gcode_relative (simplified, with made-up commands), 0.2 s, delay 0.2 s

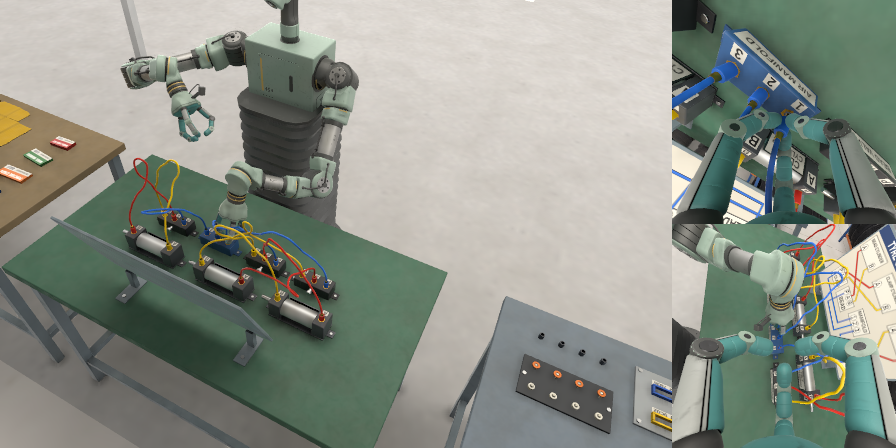R 462 -72 350, 33 70 -64, 90 -43 0, 27, tips 0 -22 133, 19 11 133, -19 11 132. L 572 72 66, 32 -10 -94, -88 33 -33, 9, tips 0 11 144, 11 -6 145, -13 -7 146. Base. Camera 1390 814 1234, -64 -28 -71, -45 89 6

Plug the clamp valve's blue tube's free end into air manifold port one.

T1 G91 G1 X0.0 Y0.0 Z0.0 A0.0 B0.0 C0.0 S26.9
T2 G91 G1 X0.0 Y0.0 Z-1.6 A0.0 B0.0 C0.0 S21.8
